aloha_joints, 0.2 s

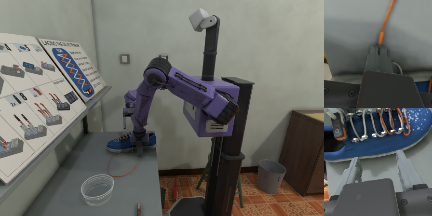R joints 83 66 84 111 -48 -64 -40, 466 -157 105, 0 61 -79, 100 0 0, 60. L joints 123 -3 35 107 -43 -35 164, 402 12 14, -1 -7 -100, 99 -11 0, 2. Torso joints 738. Base. Camera 379 862 567, -11 -94 -31, -99 10 2
[2.149, -0.057, 0.618, 1.869, -0.759, -0.612, 2.868, 0.02, 1.449, 1.150, 1.471, 1.931, -0.838, -1.123, -0.692, 0.64, 0.738, 0.000, 0.000, 0.000]

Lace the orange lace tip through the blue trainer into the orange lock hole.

[2.144, -0.059, 0.617, 1.862, -0.758, -0.613, 2.866, 0.15, 1.448, 1.149, 1.471, 1.929, -0.837, -1.124, -0.693, 0.64, 0.738, 0.000, 0.000, 0.000]
